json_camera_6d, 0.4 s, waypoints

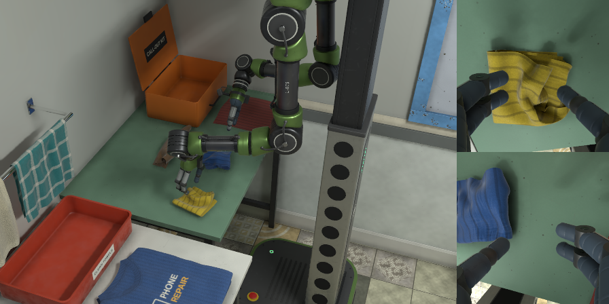R 9 -112 2321, -23 88 42, 16 -40 90, 49, tips 0 -34 145, 12 33 146, -12 33 147. L -133 113 2052, -8 78 62, 59 -47 66, 52, tips 0 35 145, 12 -34 147, -12 -34 146. Base. Camera 1401, 1 -80 -60
{"right": {"position": [0.009, -0.112, 2.321], "rotation": [-0.961, -0.273, 0.053, 0.163, -0.396, 0.904], "gripper": 0.049, "thumb": [0.000, -0.034, 0.145], "index": [0.012, 0.033, 0.146], "middle": [-0.012, 0.033, 0.147]}, "left": {"position": [-0.133, 0.113, 2.052], "rotation": [-0.805, -0.418, 0.421, 0.588, -0.469, 0.659], "gripper": 0.052, "thumb": [0.000, 0.035, 0.145], "index": [0.012, -0.034, 0.147], "middle": [-0.012, -0.034, 0.146]}, "base": [0.000, 0.000, 0.000]}

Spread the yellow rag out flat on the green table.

{"right": {"position": [0.009, -0.112, 2.321], "rotation": [-0.961, -0.273, 0.053, 0.163, -0.396, 0.904], "gripper": 0.049, "thumb": [0.000, -0.034, 0.146], "index": [0.012, 0.033, 0.146], "middle": [-0.012, 0.033, 0.147]}, "left": {"position": [-0.134, 0.147, 2.078], "rotation": [-0.807, -0.392, 0.442, 0.589, -0.477, 0.653], "gripper": 0.052, "thumb": [0.000, 0.035, 0.145], "index": [0.012, -0.033, 0.147], "middle": [-0.012, -0.034, 0.147]}, "base": [0.000, 0.000, 0.000]}
